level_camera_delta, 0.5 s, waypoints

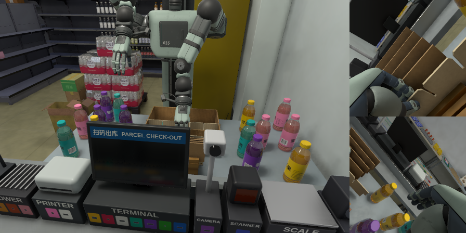R -187 215 753, 0 100 0, -12 0 -99, 81, tips 13 -10 103, 18 89 104, 3 90 105, -11 90 102. L 19 432 613, 0 98 -17, 6 17 98, 0, tips 13 -36 104, 18 -47 106, 3 -49 105, -11 -50 102. Base. Camera 468, 0 49 87, 100 0 0

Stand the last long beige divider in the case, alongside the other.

R500500500500500500500 L501469502500501500500t506464475i498525485m501512494r501506498 B500500500
